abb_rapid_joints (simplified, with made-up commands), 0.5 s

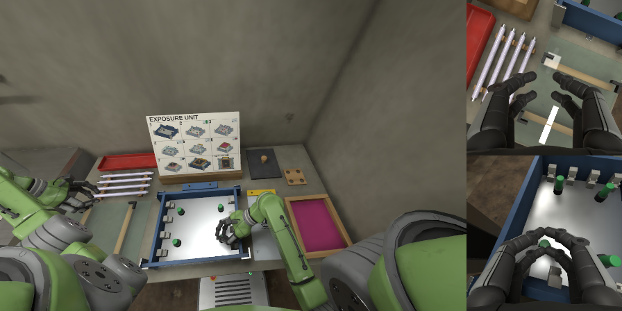R joints -14 -55 60 93 84 -118 45, 254 29 82, -17 68 -72, 97 25 1, 0, tips 18 -5 147, 18 7 147, -18 8 147, -18 -5 146. L joints 56 19 66 16 86 -152 35, 412 542 170, 15 -40 -91, -93 -36 0, 25, tips 18 21 146, 18 -20 146, -18 -20 146, -18 20 146. Torso joints 748. Base. Camera 106 -3 770, 63 -5 -78, -8 -100 0
T_ROB_R: MoveAbsJ [-14.2,-54.6,60.4,92.5,84.4,-118.0,44.8], v10, fine, tool0;
T_ROB_R: g_MoveTo 0.0;
T_ROB_R: Set_thumb [18.4,-5.1,146.7];
T_ROB_R: Set_index [18.4,7.4,146.9];
T_ROB_R: Set_middle [-18.4,7.8,146.5];
T_ROB_R: Set_ring [-18.4,-4.7,145.5];
T_ROB_L: MoveAbsJ [56.4,18.7,66.4,15.8,85.7,-151.8,35.0], v10, fine, tool0;
T_ROB_L: g_MoveTo 24.9;
T_ROB_L: Set_thumb [18.4,20.6,146.3];
T_ROB_L: Set_index [18.4,-20.3,146.2];
T_ROB_L: Set_middle [-18.4,-20.3,146.2];
T_ROB_L: Set_ring [-18.4,20.3,146.2];
Set_torso [748.2];
Set_base [0.0,0.0,0.0];

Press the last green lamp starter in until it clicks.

T_ROB_R: MoveAbsJ [-14.4,-54.7,60.4,92.4,84.2,-118.0,45.0], v10, fine, tool0;
T_ROB_R: Set_thumb [18.4,-4.8,145.0];
T_ROB_R: Set_index [18.4,5.6,145.2];
T_ROB_R: Set_middle [-18.4,5.6,144.9];
T_ROB_R: Set_ring [-18.4,-4.6,145.2];
T_ROB_L: MoveAbsJ [56.5,19.0,65.9,15.8,85.6,-151.8,34.8], v10, fine, tool0;
T_ROB_L: g_MoveTo 25.1;
T_ROB_L: Set_thumb [18.4,20.8,146.3];
T_ROB_L: Set_index [18.4,-20.7,146.3];
T_ROB_L: Set_middle [-18.4,-20.7,146.3];
T_ROB_L: Set_ring [-18.4,20.7,146.3];
Set_base [0.0,-0.1,0.0];
